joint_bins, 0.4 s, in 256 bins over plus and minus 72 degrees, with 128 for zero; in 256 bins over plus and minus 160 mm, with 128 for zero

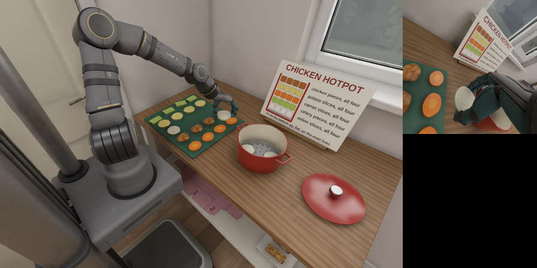R joints -68 32 -65 121 2 19 51, 486 7 123, 0 0 -100, 78 -63 0, 53, tips 13 6 105, 18 72 106, 4 71 106. Torso joints 571. Base. Camera -33 -431 625, 49 56 -67, 72 -69 -4

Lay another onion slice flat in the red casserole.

147 128 123 124 129 134 126 121 128 128 128 128 128 128 128 128 128 128 128 128 128
